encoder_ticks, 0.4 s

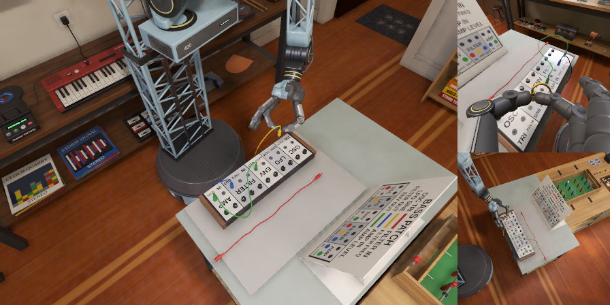R joints -21 47 -3 127 -89 51 -97, 604 -45 989, 31 -73 -61, -92 -38 -1, 4, tips 0 -16 159, 30 94 176, 0 11 161, -30 95 177. Torso joints 659. Base. Camera 941 -617 1787, -42 39 -82, 74 67 -6
1805,2578,2018,3498,1038,2624,948,4,0,-16,159,30,94,176,0,11,161,-30,95,177,659,0,0,2048

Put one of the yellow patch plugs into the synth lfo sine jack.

1803,2671,2008,3458,986,2613,1024,0,0,3,146,30,95,176,0,-18,140,-30,95,177,659,0,0,2048
